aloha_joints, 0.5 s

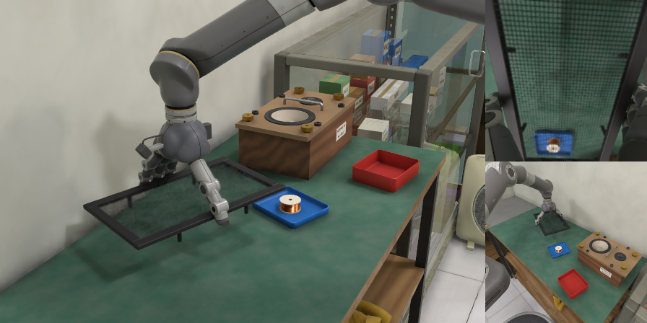R joints -20 66 -12 57 -6 69 25, 759 171 97, -1 0 -100, 80 -60 -1, 152, tips 0 -115 159, 30 114 163, 0 114 163, -30 114 163. Torso joints 843. Base. Camera 378 1218 683, 22 -88 -41, -97 -24 -1
[-0.341, 1.157, -0.212, 0.990, -0.103, 1.204, 0.439, 1.00, 0.000, -0.115, 0.159, 0.030, 0.114, 0.163, 0.000, 0.114, 0.163, -0.030, 0.114, 0.163, 0.843, 0.000, 0.000, 0.000]

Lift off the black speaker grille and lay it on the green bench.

[-0.336, 1.334, -0.131, 0.799, -0.171, 1.195, 0.163, 1.00, 0.000, -0.086, 0.173, 0.030, 0.098, 0.172, 0.000, 0.098, 0.172, -0.030, 0.098, 0.172, 0.843, 0.000, 0.000, 0.000]
